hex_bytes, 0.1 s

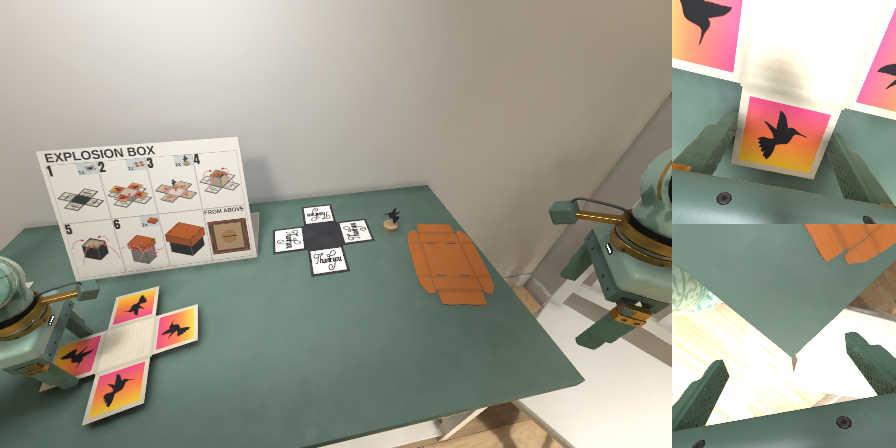R 359 345 216, 0 100 1, 40 -1 91, 110. L -473 498 204, 0 100 -1, 37 -1 -93, 84. Base. Camera 1325, 0 66 75, 100 0 0

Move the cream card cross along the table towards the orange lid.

8008008008008008000008017FE7738008008004F8800800800
